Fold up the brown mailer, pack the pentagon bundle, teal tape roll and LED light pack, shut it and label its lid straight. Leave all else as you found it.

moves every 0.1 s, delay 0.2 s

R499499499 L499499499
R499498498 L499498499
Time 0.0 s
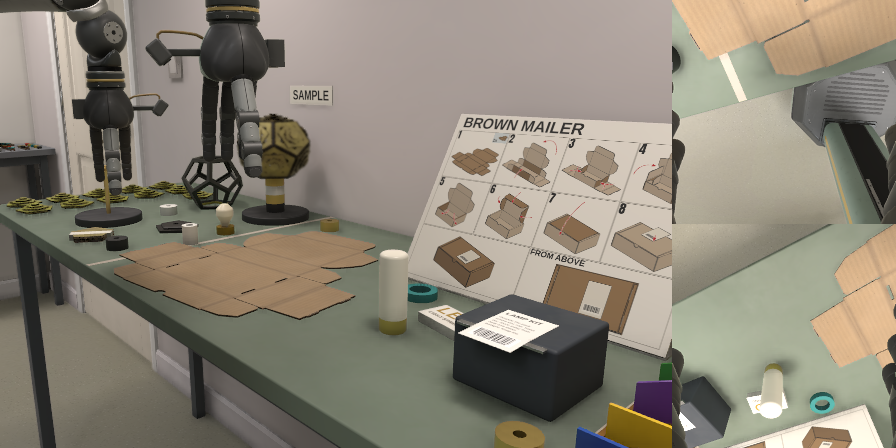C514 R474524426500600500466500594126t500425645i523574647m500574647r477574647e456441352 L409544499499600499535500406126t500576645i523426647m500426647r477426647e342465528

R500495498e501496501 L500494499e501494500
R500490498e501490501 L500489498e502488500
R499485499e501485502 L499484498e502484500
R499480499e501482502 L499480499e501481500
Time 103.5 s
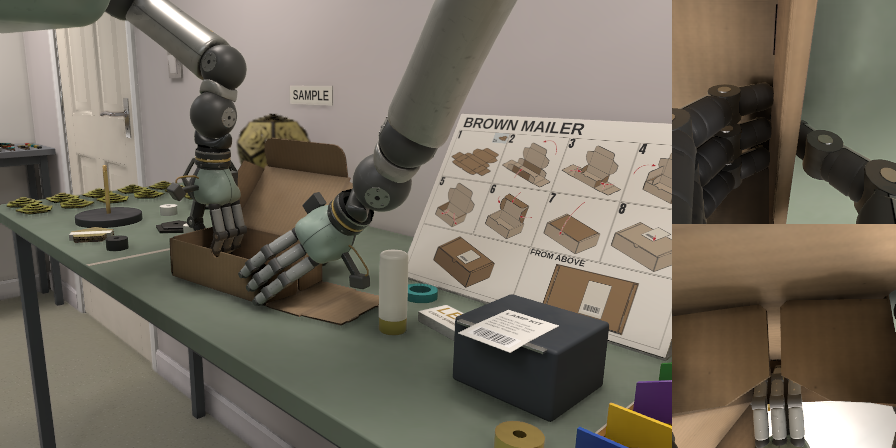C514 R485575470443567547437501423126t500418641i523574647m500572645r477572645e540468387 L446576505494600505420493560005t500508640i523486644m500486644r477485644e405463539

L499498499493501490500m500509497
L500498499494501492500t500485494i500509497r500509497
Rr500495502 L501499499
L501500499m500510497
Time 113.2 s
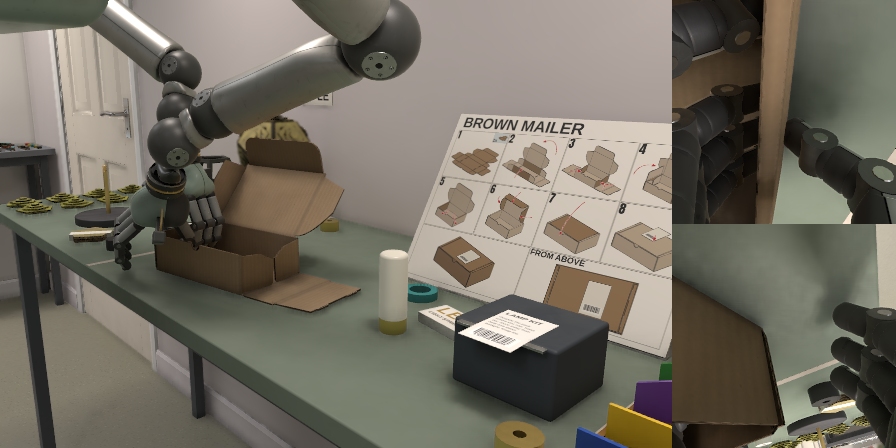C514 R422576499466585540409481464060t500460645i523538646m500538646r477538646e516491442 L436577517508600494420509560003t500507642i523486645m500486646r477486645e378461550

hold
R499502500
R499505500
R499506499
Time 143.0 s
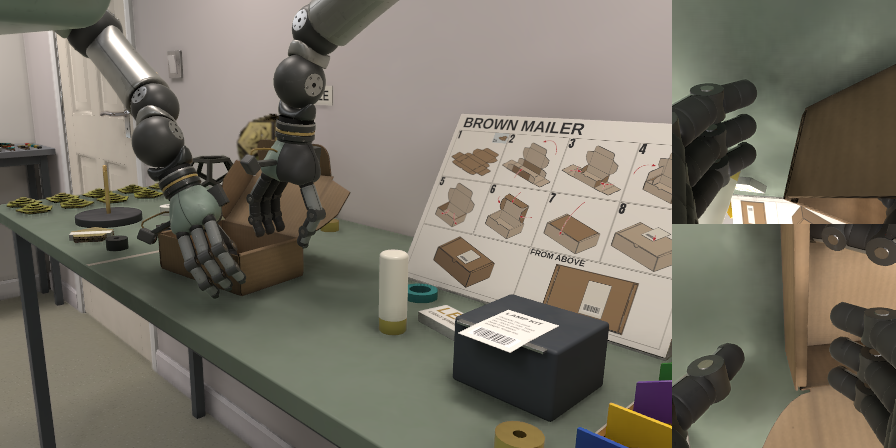C514 R483560481489599509423486562058t500463645i523538646m500539647r477538646e539455429 L460575465547585477513519597046t500539644i523475647m500475646r477475647e389480540

R509487509523496499500t500490500i500508500r500508500 L479467516t500500501m500503501
R511486510527495499500m500504500e509504438 L482467515500498502500t500498501m500503501e484470514
R513486509529495499500 L484477519500490506500t500496500i500502500m500502500e494473509
R514487509528495499500 L486489526500482511500t500495500
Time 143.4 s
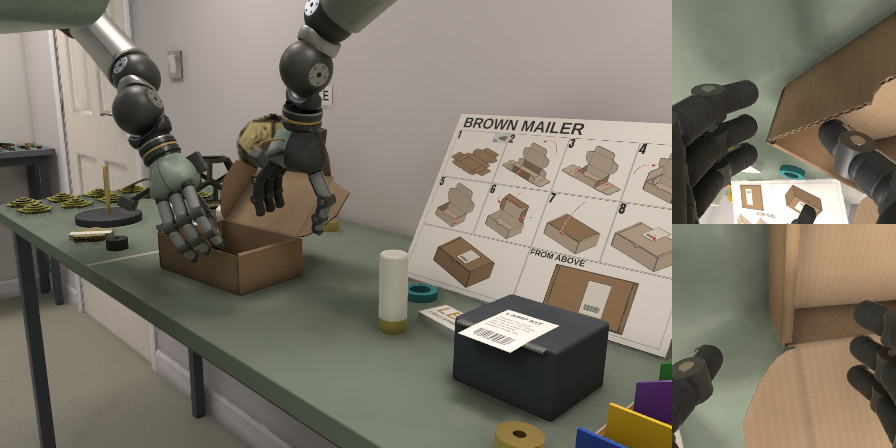C514 R486554485489595530420474554083t500450645i523551647m500551647r477551646e543454414 L452563472547585476513520597038t500532645i523476647m500476646r477477647e379470548

R513488508526495499500 L487498531500478514500t500495500
R510490507522496499500 L487502533500476515500t500495500
R506494504514498499500 L487503533500475515500t500498499i500502499m500502499r500502499
L487502532500475515500t500489497i500506498m500507498r500506498
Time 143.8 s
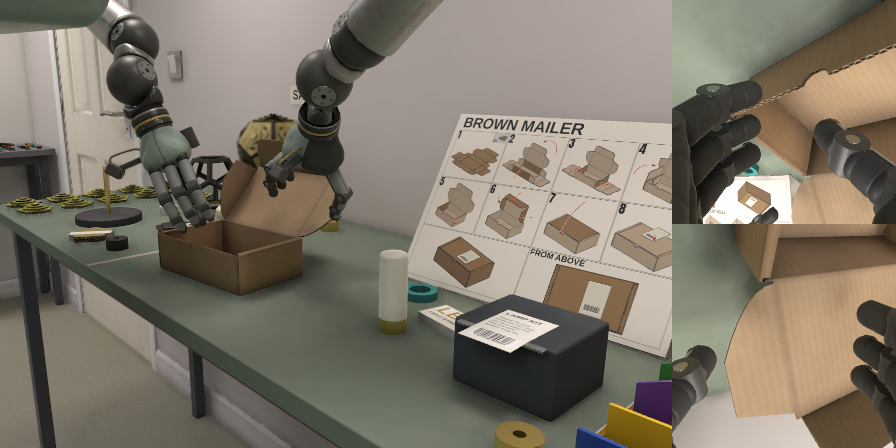C514 R492548490486576564416456533087t500447645i523552646m500552647r477552646e543457388 L445557482539591486488520597032t500528645i523478647m500478647r477478647e378460551

L486502533500474516500t500499500i500499500m500500501r500500499e513487499
L486502533500474516500t500498500i500501500m500500501r500501500e512487499
L487503532500475515500t500503502i500497501m500497501r500497501e509491499
L488505530500477514500e506496499
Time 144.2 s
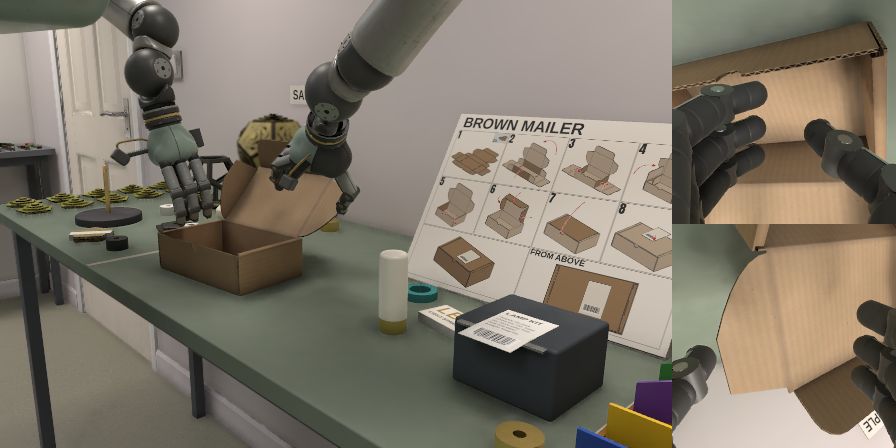C514 R494546491485567572415453526087t500447645i523552646m500552647r477552646e542458383 L439558497520598497449513585022t500521643i523481646m500481646r477481646e382454551

L491510520500484509500e505502498
L495516509500492504500
L497520503r500499500
L499520501
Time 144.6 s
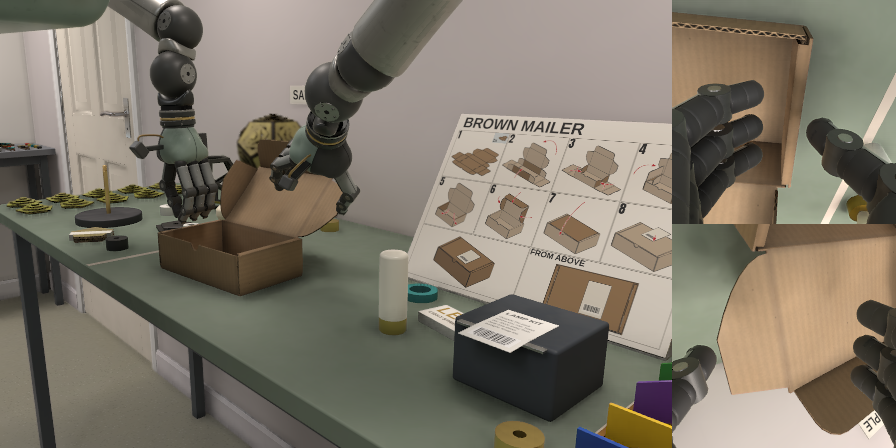C514 R494546491485567572415453526087t500447645i523552646m500552647r477552646e542458383 L434561510502600500423501564027t500524645i523479647m500479647r477479647e384452550

L500517499
L499513499500500500500
L498507500
hold
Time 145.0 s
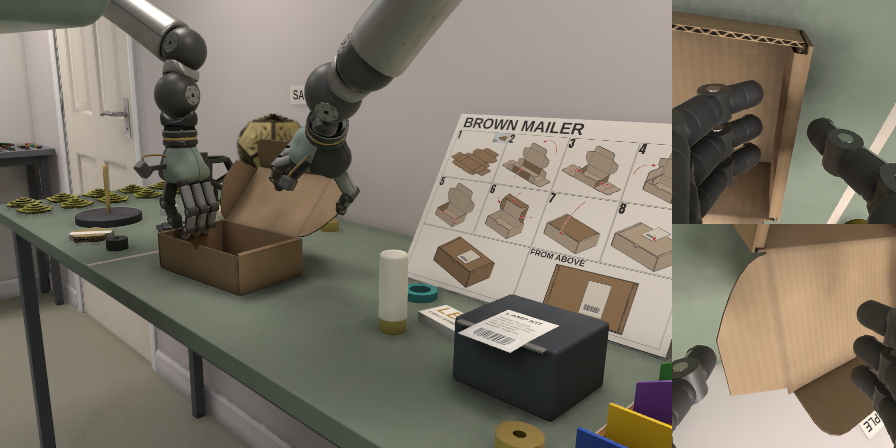C514 R494546491485567572415453526087t500447645i523552646m500552647r477552646e542458383 L434569510500600500422500562028t500524645i523478647m500478647r477478647e385458549

L499500500
hold
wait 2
R504509503500503500500 L501500500500503500500t500496500i500503500m500504500r500504500
R507518507500506500500 L502501501500506500500t500494500i500505500m500505500r500505500
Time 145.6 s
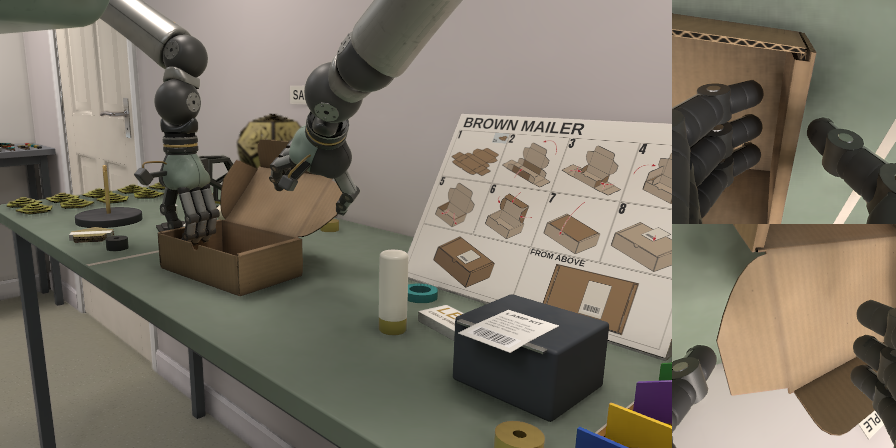C514 R494546491485567572415453526087t500447645i523552646m500552647r477552646e542458383 L434571510500600500422500562028t500524645i523478647m500478647r477478647e385459549

R503517512500505500500 L502502502m500505500r500505500
R497510515 L502502502t500494500i500505500m500505500r500505500
R490504515 L500500501500501500500t500494500i500505500m500505500r500505500
R486500513 L499499500t500494500i500505500m500505500r500505500
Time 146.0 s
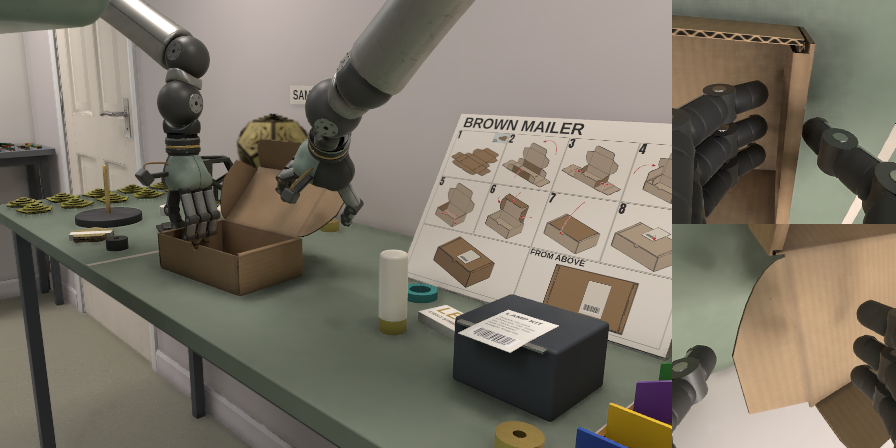C514 R496552494489567573417453531087t500447645i523552646m500552647r477552646e542462387 L435572511500600500425500566020t500520645i523482647m500482647r477482647e386459548

R489499507 L499500499t500500499i500505500m500505500r500505500
Lt500501499i500505500m500505500r500505500
R495496495 L500502499i500505500m500505500r500505500
R494492492 L500503499i500505500m500505500r500505500
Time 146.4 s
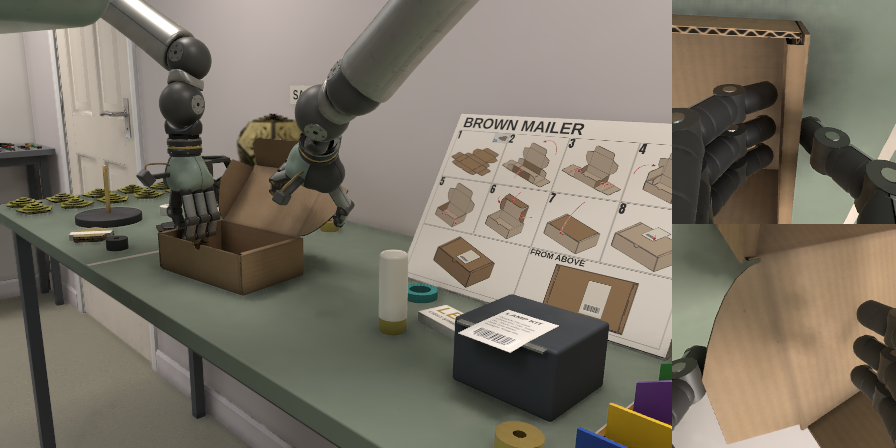C514 R492553500490567573417453531089t500445645i523552646m500552647r477552646e541465394 L435572512499600500426500567011t500516646i523487647m500488647r477487647e387459548

R492489490e501494495 Li500505500m500506500r500506500
R490487490t500502501e501494495 Lt500497499i500501499m500501499r500501499
R487486492t500503501e501495496 L498500500t500487495i500505497m500505497r500505497
R485486494 Lt500478490i500508495m500509495r500509495
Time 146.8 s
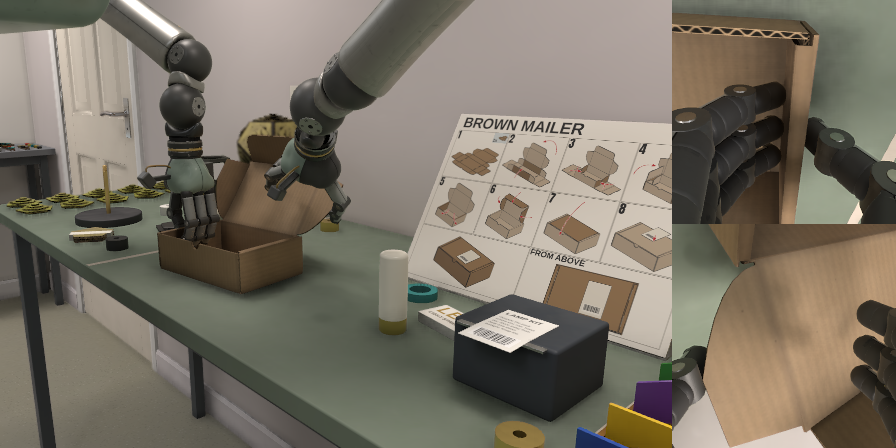C514 R491551497489567573417453531089t500445645i523552646m500552647r477552646e542464391 L435573511500600500426500567007t500518645i523493647m500493647r477493647e387460548

R485488497 Lt500474487i500511494m500512494r500512494
R487492499 Li500510495
R491495500 L500499499t500476488r500512494
Rt500503500
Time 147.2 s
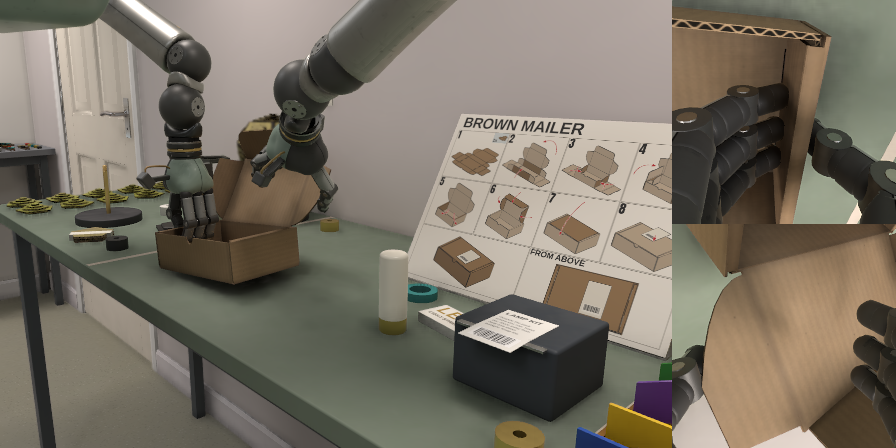C514 R485545494490567573417453531089t500445645i523552646m500552647r477552646e542462390 L435573511499600500426500567004t500516644i523495645m500494646r477493646e386460548

hold
Rt500504500
R498501500 Lt500481492i500508497m500508496r500509496
R504504501t500504500 Lt500494498i500503499m500503499r500503499
R510508501 Lt500501500i500499500m500499500r500499500
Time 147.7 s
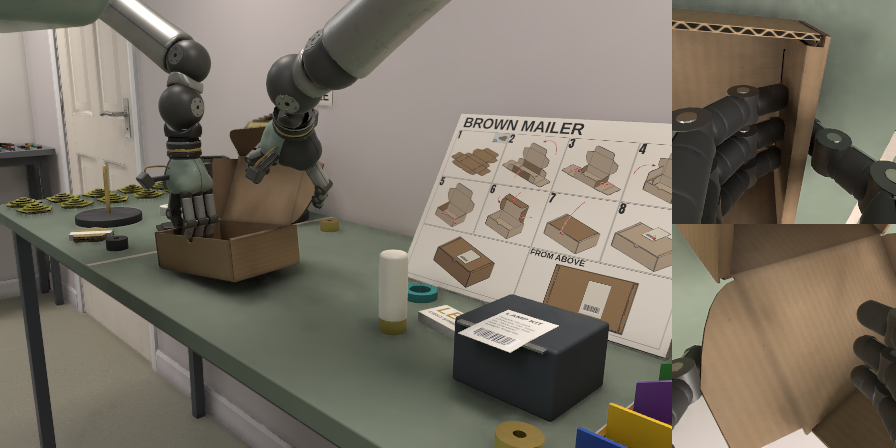C514 R484544494490568573417454531089t500445645i523552646m500552647r477552646e542462390 L435573512499600500426500567004t500516644i523495645m500494646r477494646e386460548

R513512503t500504500 L500500497
R514515506t500503501 L498501496501500501500i500499500m500499500r500499500
R511513508 L497502495502500501500t500500499i500499500m500499500r500499500
R507510509t500500501 L498503495502500501500t500503500i500497500m500497500r500497500
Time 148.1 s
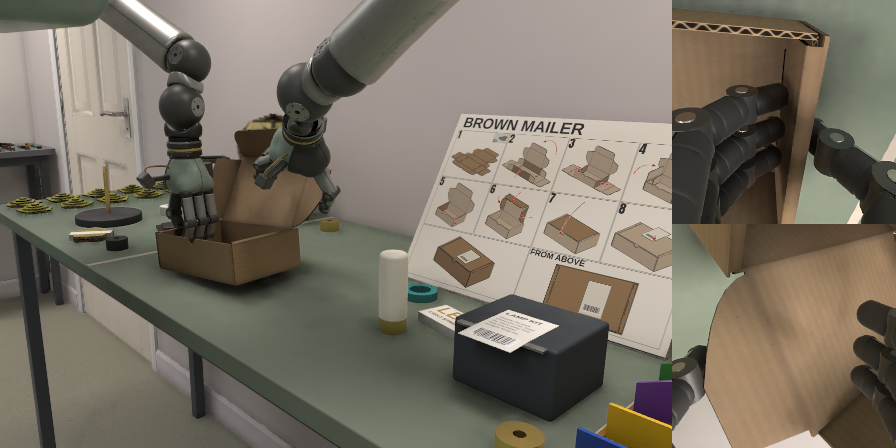C514 R488547495489567573417453531087t500448645i523552646m500552647r477552646e542463390 L435573511500600500426500567007t500518645i523493645m500493646r477493646e387460548

R502505506t500498500 L499503494501500502500t500508500i500490500m500490500r500491500
L500502495501500502500t500513500i500482500m500485500r500485500
Rt500498499 L500502495502500501500t500516500i500481501m500483501r500483501
L500502495502500501500t500513500i500484501m500484501r500484501
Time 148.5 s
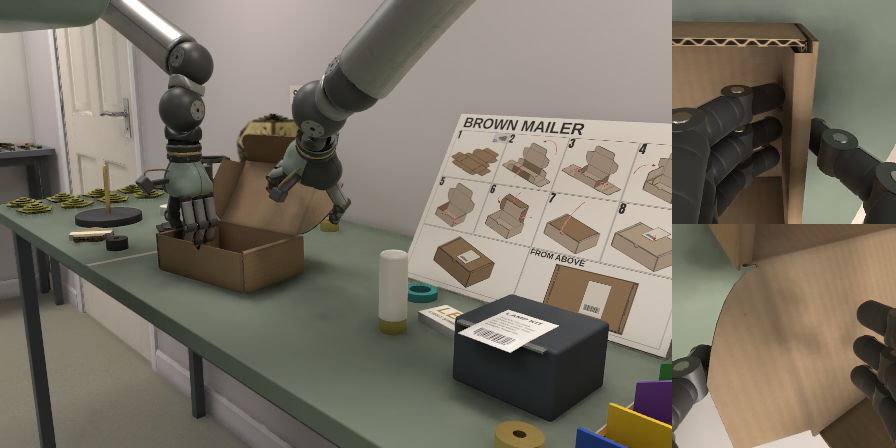C514 R491552498489567573417453531086t500448645i523552646m500552647r477552646e542464393 L435574509497600502426497567013t500521644i523490645m500490646r477490646e390461547

Rt500499500 L500502496501500502500t500512501i500487501m500486501r500486501
L500501497501500502500t500511500i500489500m500487500r500487500
L500501496502500501500t500512500i500488500m500487500r500487500
L500502495502500501500t500512500i500488500m500487500r500487500
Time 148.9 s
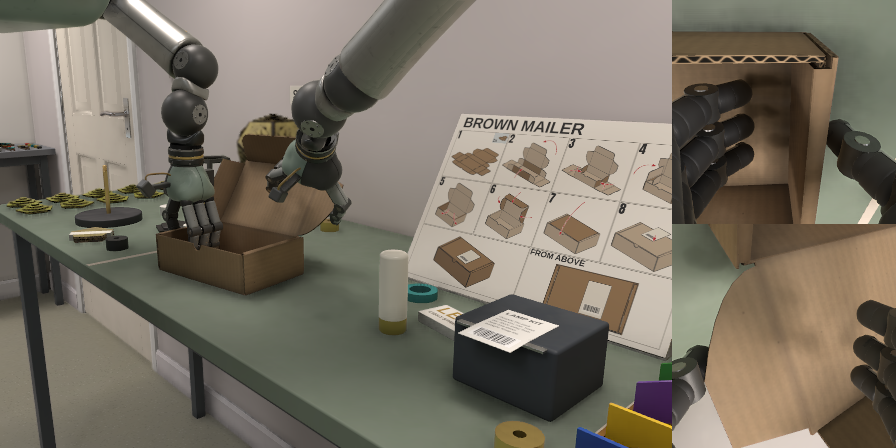C514 R491552498489567573417453531088t500446645i523552646m500552647r477552646e542464393 L435576507495600504426493567046t500536645i523470646m500471647r477471647e394463545

L499503496i500491500
L499504496501500501500t500505500
L499505497t500501500
L500506497t500499500
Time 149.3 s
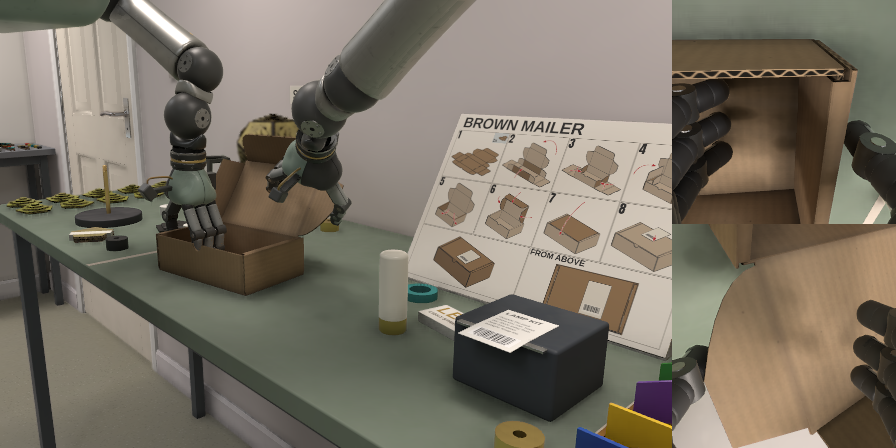C514 R491552498489567573417453531088t500446645i523552646m500552647r477552646e542464393 L436577506493600506426491567073t500548645i523457647m500457647r477457647e397464543

L500507498t500498500i500499500
L499508499r500498500
L498508499m500497500
Li500497501m500496500r500496500
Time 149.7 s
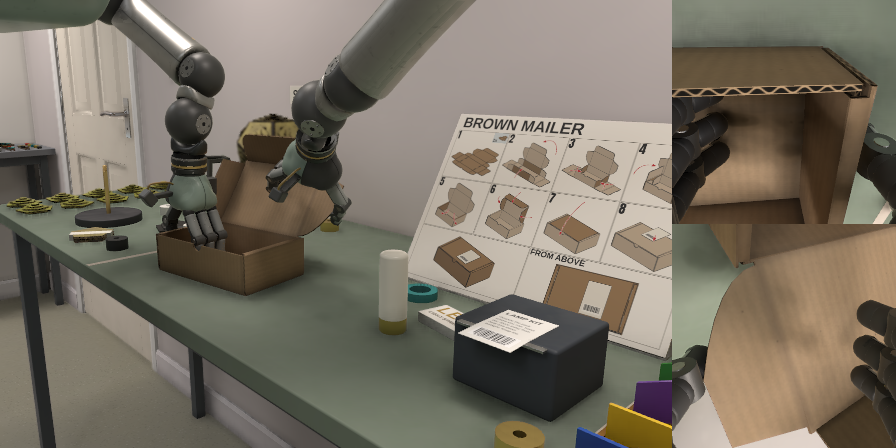C514 R491552498489567573417453531088t500446645i523552646m500552647r477552646e542464393 L436579505493600507426490567074t500549645i523456646m500457646r477457647e398465542

Rt500501500 Li500496501m500495500r500495500
Lm500494501r500494500
Li500495502m500493501r500493501
R498498499500499500500 L498507499
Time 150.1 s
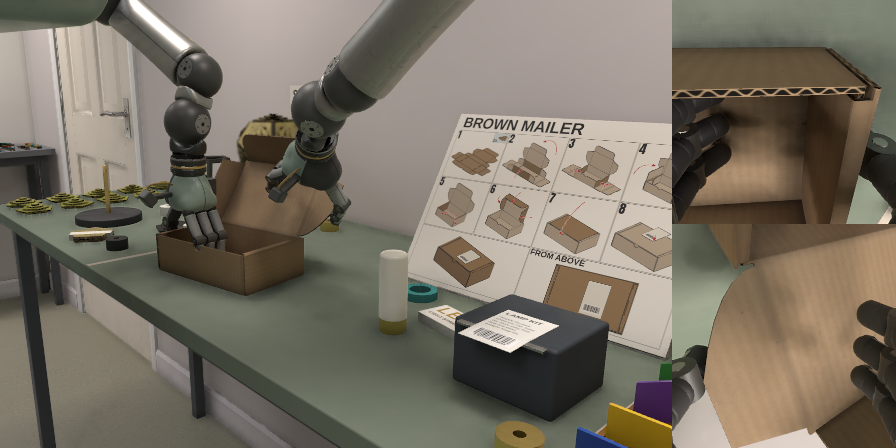C514 R491552498489567573417453531088t500446645i523552646m500552647r477552646e542464393 L437579504494600506426492567072t500548645i523457646m500458646r477458646e397466542

R495493497500498500500 Li500494502m500493501r500493501
R493488496500497500500 Lm500492501r500493501
R491485496500496500500 Lr500492500
R489485496500496500500 Li500493501m500492501
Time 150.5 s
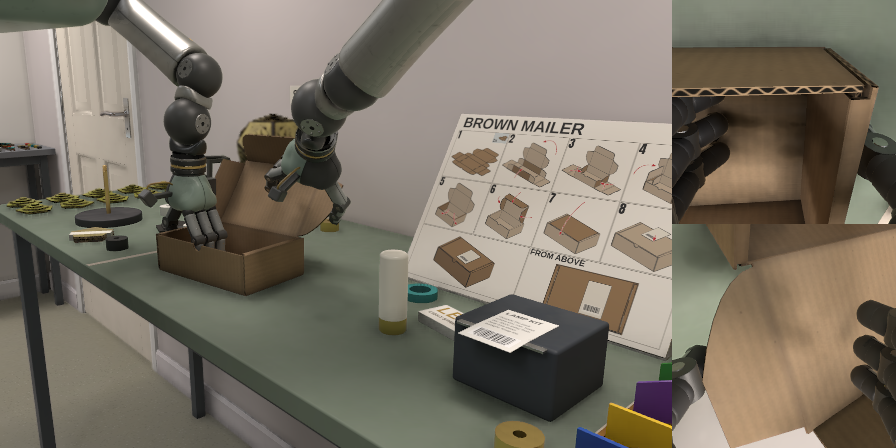C514 R491551497488567573417453530089t500445645i523552646m500552647r477552646e542464392 L436579505494600505426492567073t500548645i523457646m500457646r477457646e397466543

R488486496t500504500
R486488497499500498500e502496505 Li500492501r500494500
R484493498496504495500t500505500e502500519 Lm500491501e511503494
R484496501494507492500 Li500491501
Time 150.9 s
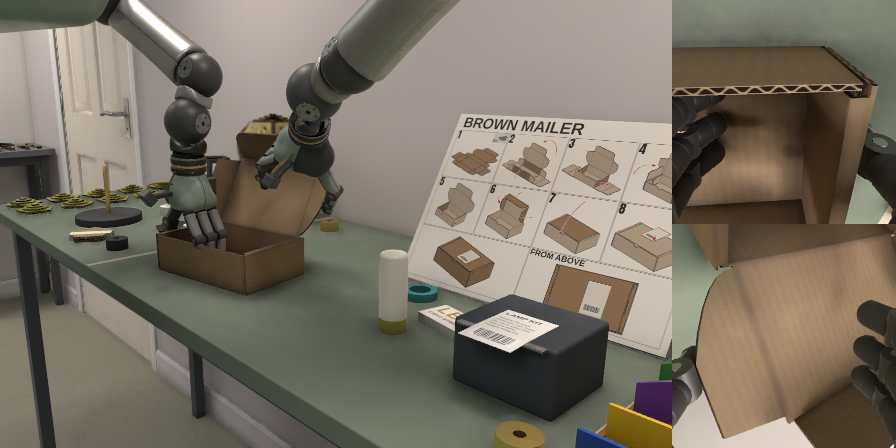C514 R487546495485568572416453526091t500444645i523552646m500552647r477552646e542462390 L436579505494600505426492567074t500548645i523457647m500456647r477453646e397466543

R486496504494507492500t500504500 Lm500490500r500497501
R489494506495505493500t500504500 Li500490501r500498501
R494495504497503496500 Lr500499501
Li500490500m500491500r500500501
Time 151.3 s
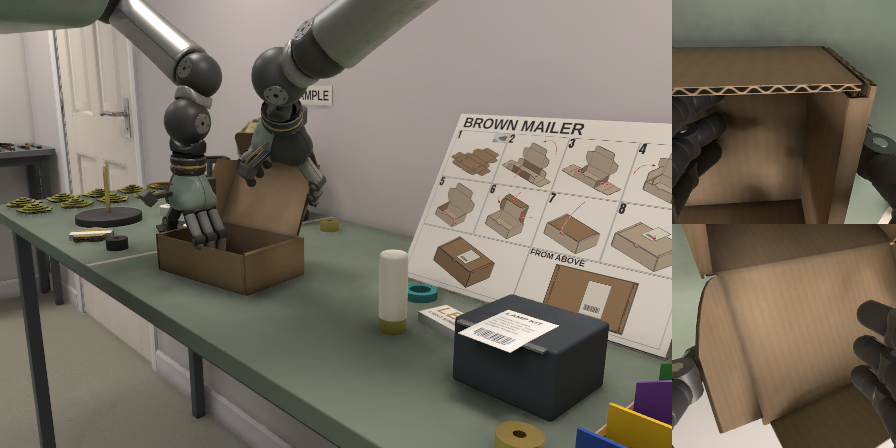C514 R481544495497573568414463536089t500445644i523552646m500552647r477552646e542463400 L436579505494600505426492567074t500548645i523456647m500456647r477451646e397465543

Rt500504501 Lm500493500
Rt500504501 Li500489500r500501500
R498499501500500499500t500504501 Lm500495500r500501500
R494499505499501498500 Li500488500r500502500
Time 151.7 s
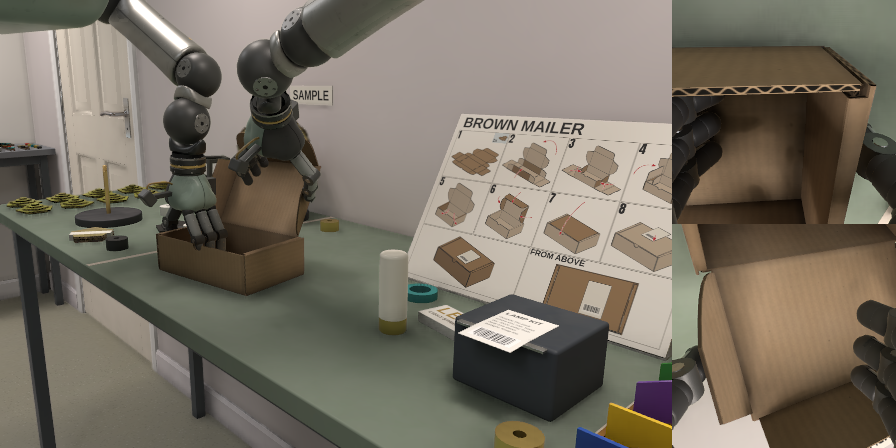C514 R480543496501575566414467539088t500446644i523552646m500552647r477552646e542462405 L436579505495600505426493567077t500548645i523456647m500452647r477452647e397465543

R491497509498502497500
R491497511498502497500 Lm500496500r500502500
R491499513 Li500487500r500503501
R493502513500500500500
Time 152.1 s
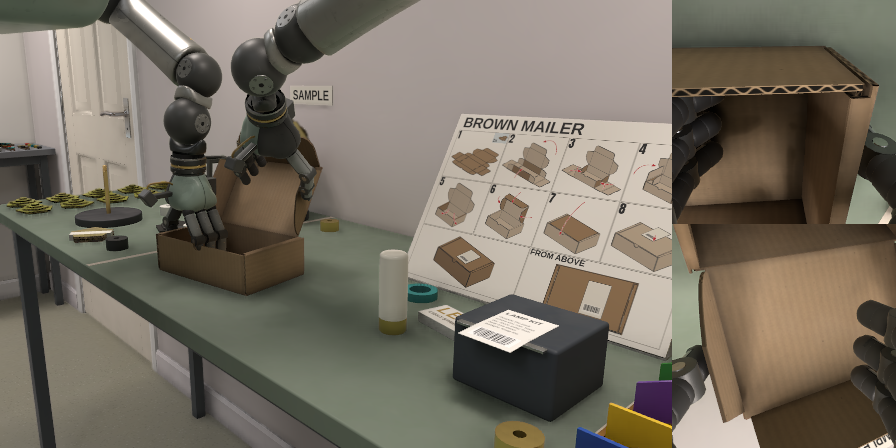C514 R478543498504576565414469541088t500446645i523552646m500552647r477552646e542463411 L437579505494600505426492567077t500547645i523457647m500453646r477452646e397465543

R495505514501499501500 Li500486500m500497501r500504501
R497507516502498502500 Lr500505501
R499509517502498503500t500504500 Li500486500m500498501
R501511516502498503500e499502503 Li500487500
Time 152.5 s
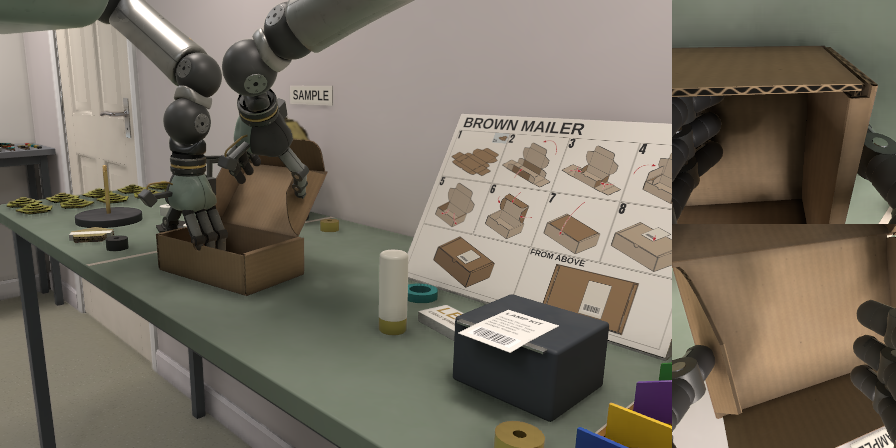C514 R475544504504576565414470542088t500446645i523552646m500552647r477552646e540464419 L437579505495600505426493567077t500547645i523456647m500452646r477452647e397465543

R501512513502498503500 Lr500505500
R501511511502498502500
R501512509502498502500 Lm500498501r500505500
R501511508t500502500
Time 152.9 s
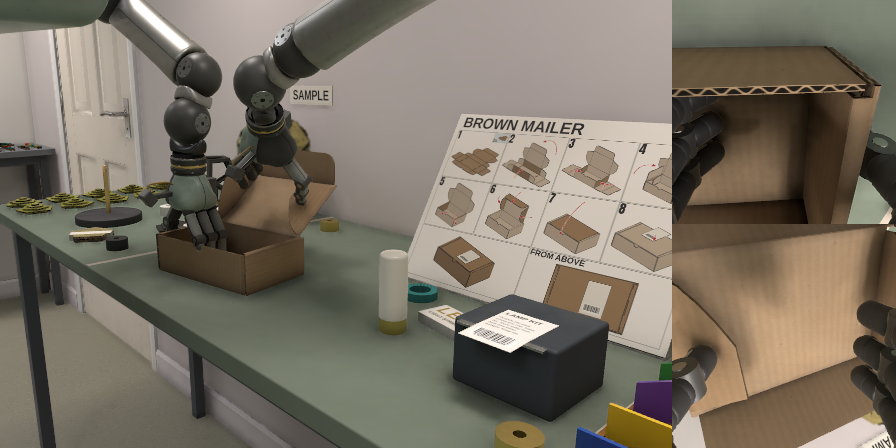C514 R476548511500574567414465538087t500447645i523552646m500552647r477552646e539466421 L437579504495600505426493567076t500547645i523454647m500453647r477453647e397465543

R501511506501499501500 Li500489500
R500510504501498501500t500501500 Li500490500
R501508503 Lm500499501
Rt500500501 Lr500499500
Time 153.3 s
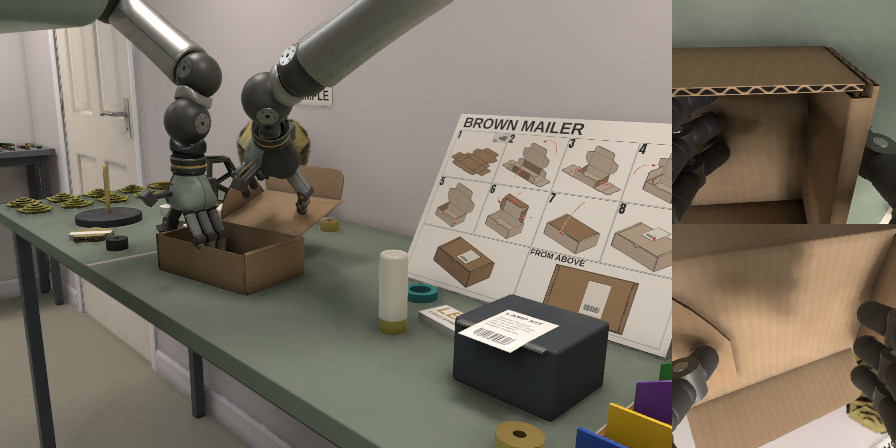C514 R476553514497573568414463536086t500448645i523552646m500552647r477552646e538469421 L437579504495600505426493567077t500547645i523453647m500453647r477457647e397465543

R500501500501500501500 Lm500500501
Rt500499500 Li500491500
Lm500501500
R500501500t500499500 Lr500498500
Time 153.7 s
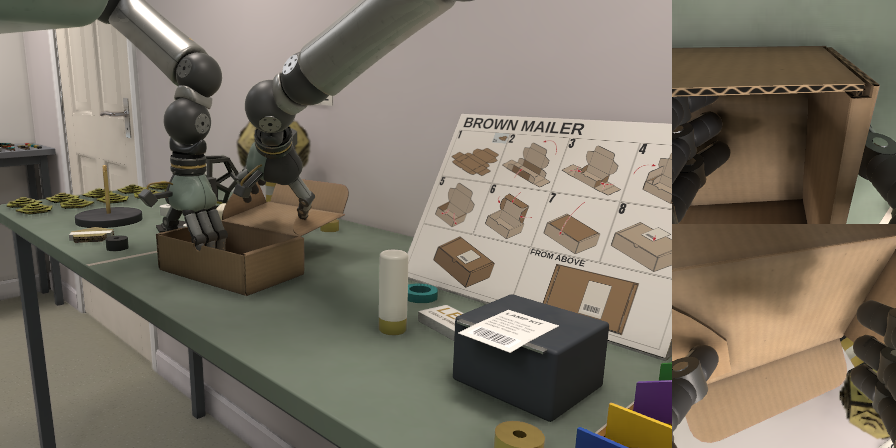C514 R476555515496573569414462534086t500448645i523552646m500552647r477552646e537470421 L437579504495600505426493567077t500547645i523453647m500453647r477457647e397465543

R500502500t500498500
Li500492500m500501501r500497500
R499496498499500500500 Lm500502501
R498489494499501499500t500498500 Lr500496500
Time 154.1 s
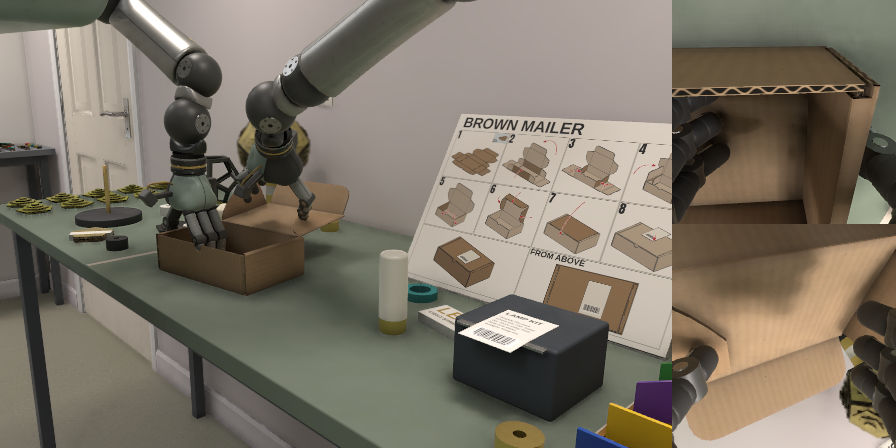C514 R477555515496572569414462534086t500448645i523552646m500552647r477552646e537470421 L437579504495600505426493567077t500547645i523453646m500453646r477457647e397465543

R498483491499502499500 Li500493501
R496481488499502499500t500497499 Lm500503501r500495500
R494479483498502498500e504488500
R493478477498502497500e504489498 Li500493501m500503501
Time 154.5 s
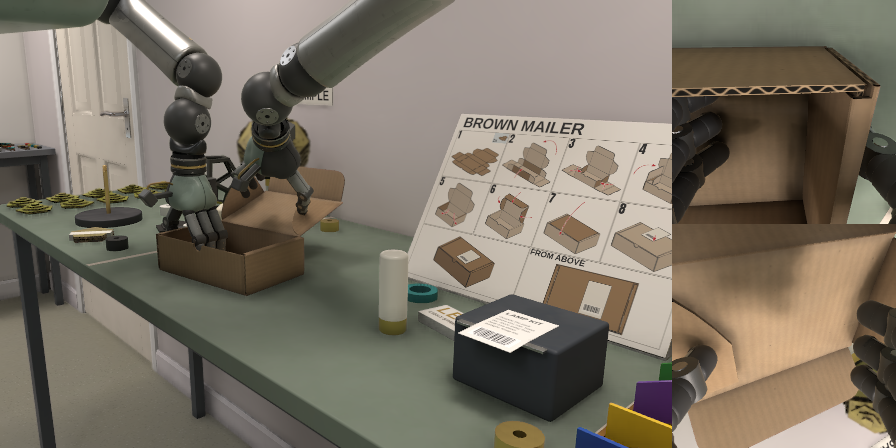C514 R476551513497573568414464536087t500447645i523552646m500552647r477552646e538468420 L437579504495600505426493567077t500547645i523453646m500453646r477456646e397465543

R496479472498502497500t500499500e506489492
R499481469496502499500t500501500e505485494 Li500493501m500503501
R507485471491503501500e505475505
R515490474485503503500e504469510
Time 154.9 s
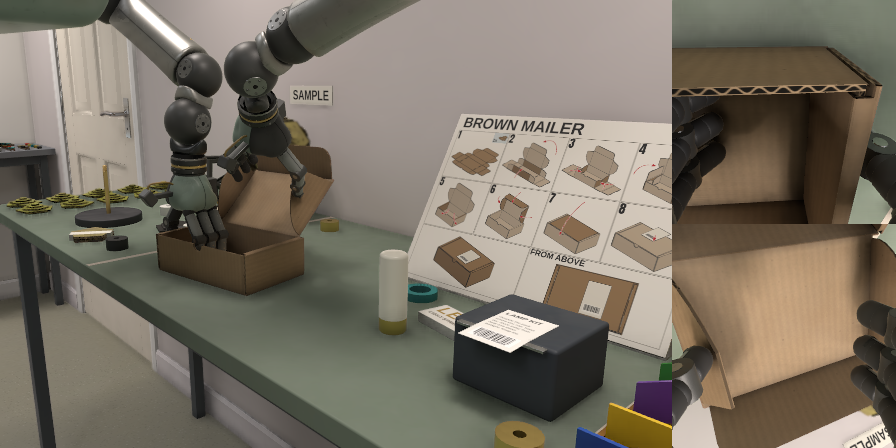C514 R474542503502575566414468540090t500444644i523552646m500552647r477552646e540464418 L437579504495600505426493567076t500547645i523454646m500454646r477454646e397465543

R521494476480504505500e503467508 Lm500503501
R523497477479505505500e504472503
R515498485486503503500e500482502 Lr500500501
Re500493502
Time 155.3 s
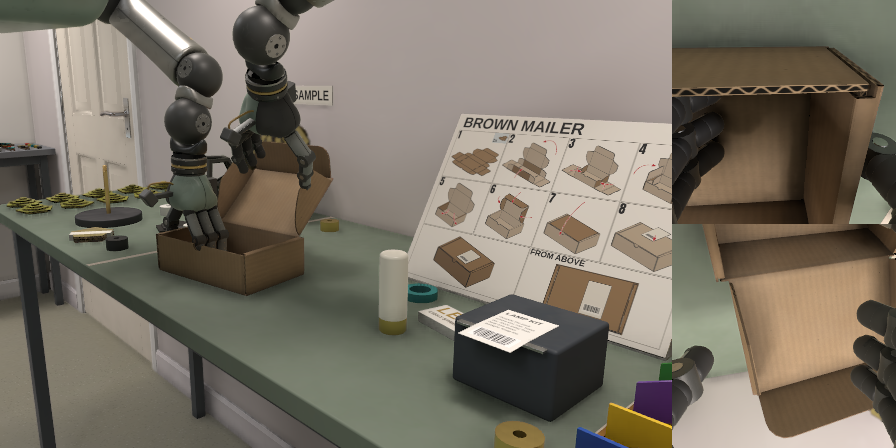C514 R480538491501587550417473549089t500445644i523552646m500552647r477552646e542452419 L437579504494600505426493567075t500547645i523454647m500454647r477453646e397465543

hold
hold
Lr500501500
hold
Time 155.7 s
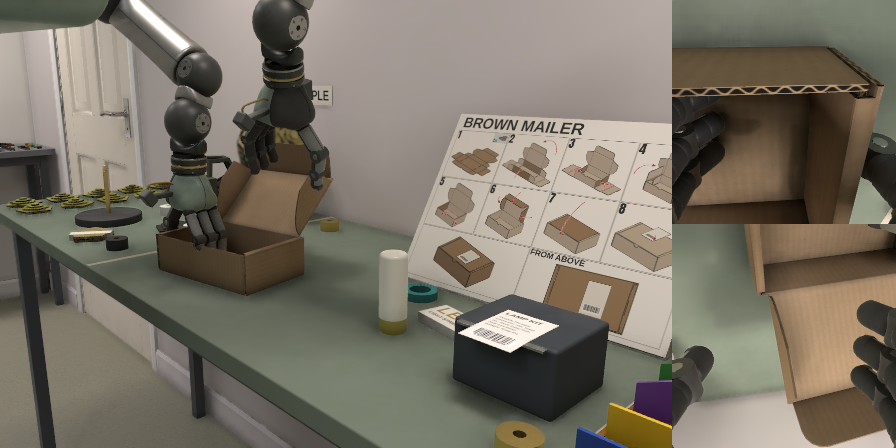C514 R484537486500592539419477555089t500445644i523552646m500552647r477552646e543448419 L437579504495600505426493567075t500547645i523454647m500454647r477453647e397465543

R504502498498501500500t500499500i500502500m500502500r500502500 L496501500t500504500i500488500m500498501r500496500
R512506493496501500500 L496488500t500508500i500483499m500493500r500491500
R523511486494501500500 L498469500t500511500i500480498m500488500r500489500
R533516479492501500500 L499452499t500512500i500491499m500487499r500489500
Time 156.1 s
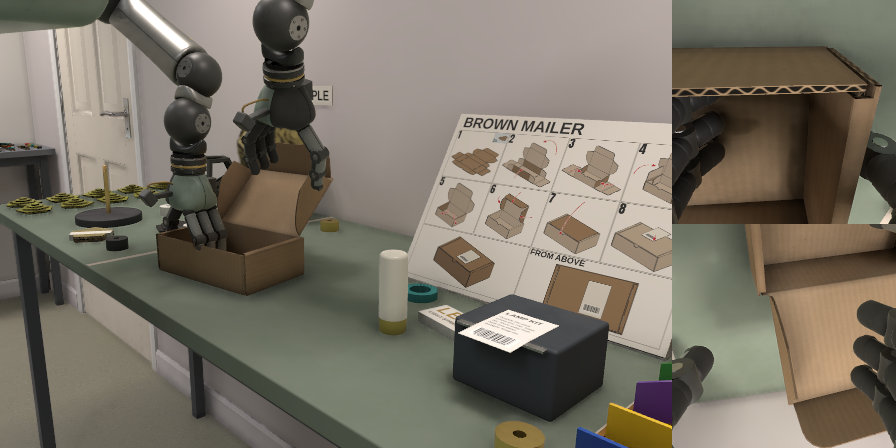C514 R485538486500593538420478555089t500445644i523552646m500552647r477552646e543447419 L436579504494600505426492567076t500548645i523452647m500454647r477453647e397465543

R539520476490501500500 L492453503t500513500i500496500m500487499r500490500
R541521475490501500500e502500476 L479467513500499500500t500513500i500498501m500490500r500491500e478473513
R542522476489501500500e501500481 L466483524t500509500i500499501m500493500
R541521478489501500500e501500486 L456496532499498499500t500504500
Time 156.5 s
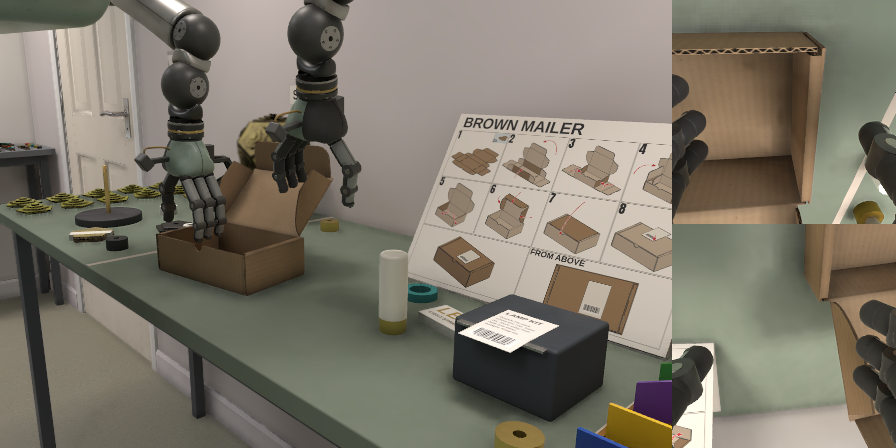C514 R498545478500596527421484559091t500445644i523554646m500554647r477553646e544448407 L435562505493600507426490566101t500560645i523435646m500441647r477440647e396455546

R541522476489501500500e499502492 L451503535498498498500
R542521476489502500500 L452504534498499498500
R537519478490502500500 L452503533499499499500
R528514483493501499500 L451503533499498499500
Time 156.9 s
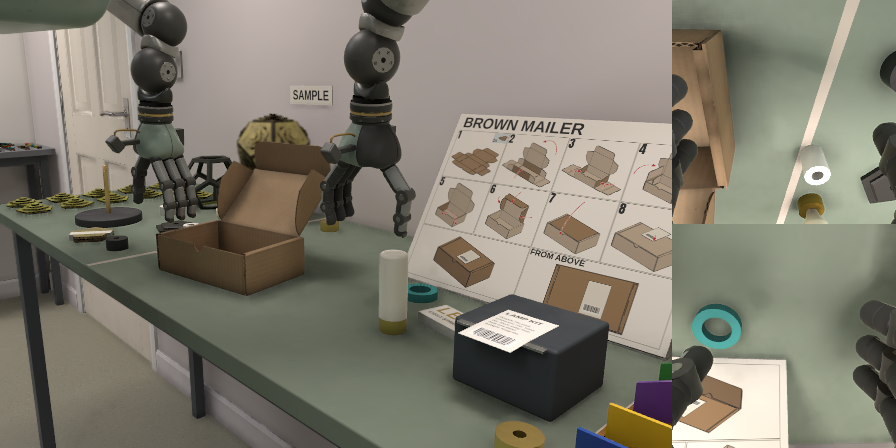C514 R517554468500599511422493562091t500445644i523554646m500554647r477553646e545448400 L418558517495600505424493565116t500568645i523434647m500434647r477434647e373449553

R517508489496500499500 L450504534499498498500
L450504535499498498500
L451504535499498498500e437502479
L452504534498499498500
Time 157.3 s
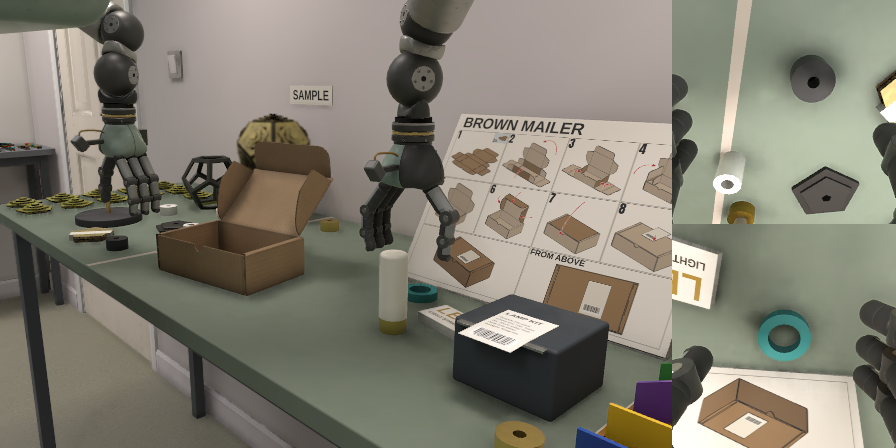C514 R530561461500600500423500563091t500445644i523554646m500554647r477553646e545450399 L397560532497600503423496563116t500568645i523434647m500434647r477434647e342447552

L458503530499499499500
R500500499 L467502523500499499500
L479501514
L491500505
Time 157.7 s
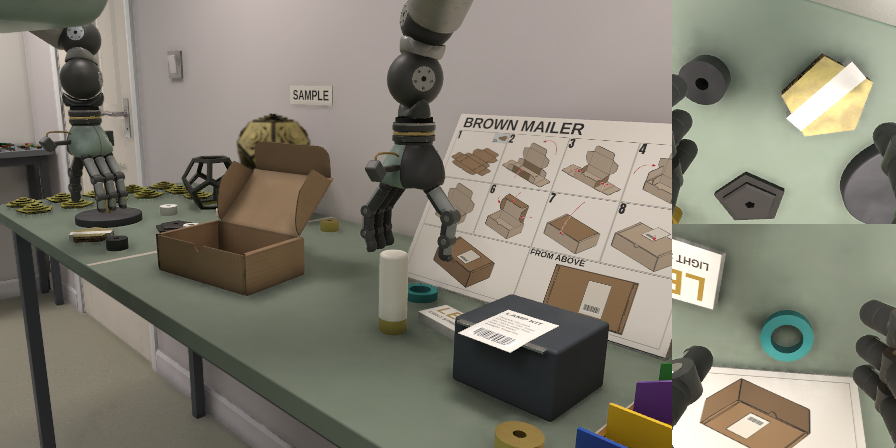C514 R530561461500600500423500563091t500445644i523554646m500554647r477553646e545450399 L377562546499600500421499561116t500568645i523434647m500434647r477434647e317447542

L498499501500500500500
hold
hold
L500500498
